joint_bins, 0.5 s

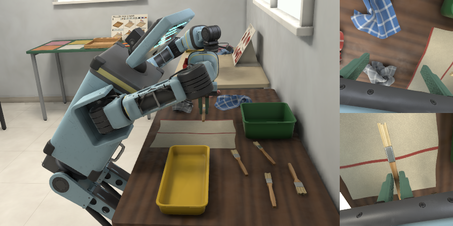R joints 147 8 -92 102 111 -86 3, 409 42 111, 0 1 -100, 100 0 0, 13. L joints 153 65 -91 112 111 -108 51, 440 333 180, 0 0 -100, 0 -100 0, 110. Torso joints 270. Base. Camera 466 -1376 645, -13 93 -35, 99 12 -6

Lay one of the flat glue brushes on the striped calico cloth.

113 120 112 131 109 145 135 20 128 128 128 128 128 128 128 255 128 128 128 128
